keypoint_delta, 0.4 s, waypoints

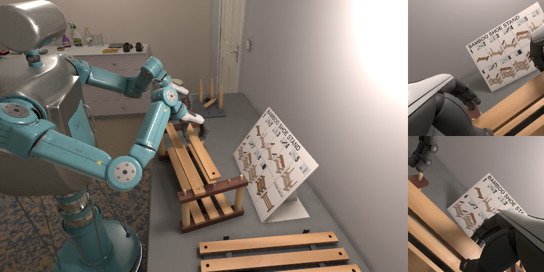R -36 525 774, 0 100 0, 94 0 34, 31, tips 17 24 124, 22 70 125, 5 70 125. L -95 490 938, 6 98 -16, -94 0 -34, 46, tips 15 -16 124, 21 -78 125, 4 -77 126. Base. Camera 767, 0 55 83, 100 0 0

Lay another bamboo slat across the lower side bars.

R500519501514500504486500494t502528491i499482495m499490497 L500539500505501501496501498t500500500i500500500m500500500
